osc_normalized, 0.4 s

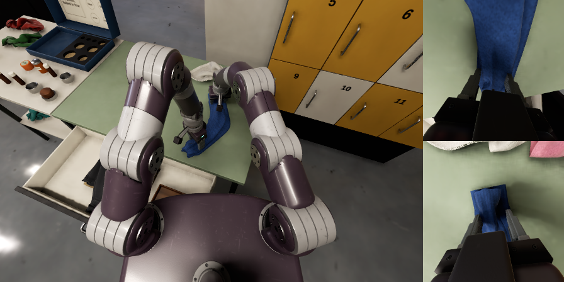R 649 -35 152, 34 4 -94, 13 -99 0, 55. L 418 64 146, 1 -1 -100, -77 -64 -1, 55. Base. Head 0 60. Camera 10 0 864, 50 0 -87, 0 -100 0

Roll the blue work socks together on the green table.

[-0.043, -0.015, 0.213, 0.000, 0.000, 0.000, -0.28, -0.026, 0.039, 0.218, 0.000, 0.000, 0.000, -0.27, 0.000, 0.000, 0.000, 0.000, 0.000]
